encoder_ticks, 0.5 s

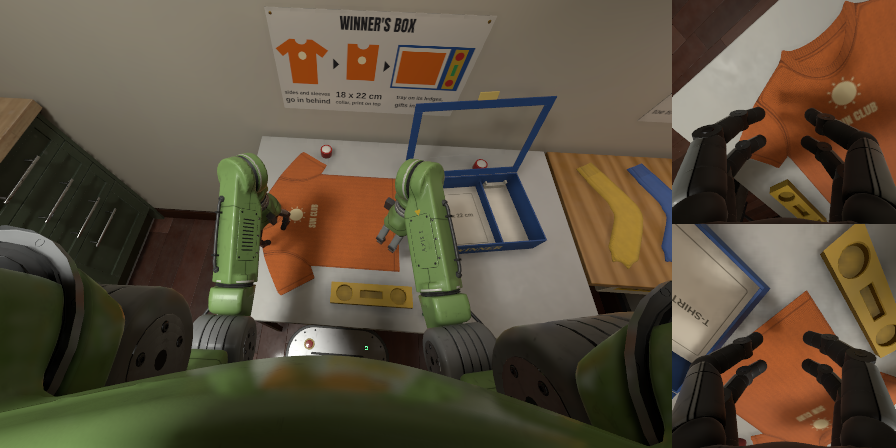R joints -11 -38 77 67 130 134 -2, 407 -136 101, 0 0 -100, -81 59 0, 44, tips 18 -31 147, 18 29 146, -18 29 146, -18 -29 146. L joints 2 -33 62 82 124 143 -94, 399 207 97, 0 0 -100, 81 -59 0, 43, tips 18 30 147, 18 -29 146, -18 -29 146, -18 29 146. Torso joints 762. Base. Camera 94 5 787, 44 3 -90, 7 -100 0
1924,1613,2921,2810,3532,3568,2023,44,18,-31,147,18,29,146,-18,29,146,-18,-29,146,2068,1670,2752,2977,3458,3676,978,43,18,30,147,18,-29,146,-18,-29,146,-18,29,146,762,0,0,2048

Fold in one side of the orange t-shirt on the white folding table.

1913,1614,2892,2801,3579,3499,1897,46,18,-31,147,18,32,147,-18,32,147,-18,-32,147,2083,1726,2650,3000,3496,3626,1180,45,18,31,147,18,-31,146,-18,-31,146,-18,31,146,762,0,0,2048
